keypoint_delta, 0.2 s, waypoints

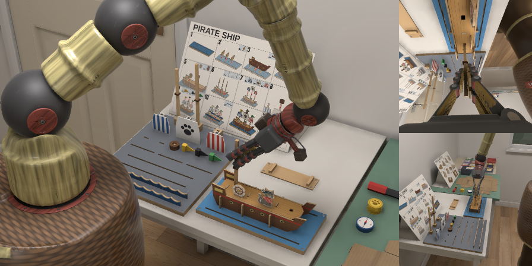R 80 1051 1325, -57 76 33, -51 0 -86, 7. Base. Camera 1207, -1 59 81, 100 2 0

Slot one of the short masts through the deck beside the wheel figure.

R497515500498502495505502507 B500500500
